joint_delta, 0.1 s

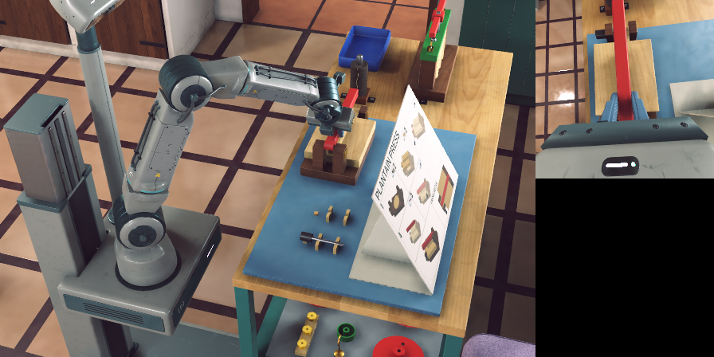R joints -33 18 9 101 29 44 -67, 428 419 126, 1 51 -86, 100 -2 0, 23. Torso joints 351. Base. Camera 813 -1171 1398, -26 71 -66, 95 31 -4

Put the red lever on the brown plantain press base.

R505506505514509482485490 B500500500
